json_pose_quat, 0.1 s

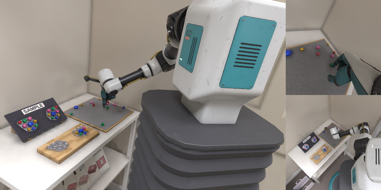R 201 -605 62, 0 0 -100, -29 -96 0, 14, tips 15 26 125, 15 67 125, 6 44 74, -10 40 66, -21 39 60. Base. Camera 316 467 591, -27 -88 -38, -96 23 15
{"arm": {"position": [0.201, -0.605, 0.062], "rotation": [0.000, -0.989, 0.147, -0.001], "gripper": 0.014, "thumb": [0.015, 0.026, 0.125], "index": [0.015, 0.067, 0.125], "middle": [0.006, 0.044, 0.074], "ring": [-0.010, 0.040, 0.066], "little": [-0.021, 0.039, 0.060]}, "base": [0.000, 0.000, 0.000]}

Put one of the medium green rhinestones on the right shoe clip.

{"arm": {"position": [0.183, -0.636, 0.053], "rotation": [0.001, -0.985, 0.170, -0.002], "gripper": 0.015, "middle": [0.006, 0.044, 0.073], "little": [-0.021, 0.039, 0.059]}}
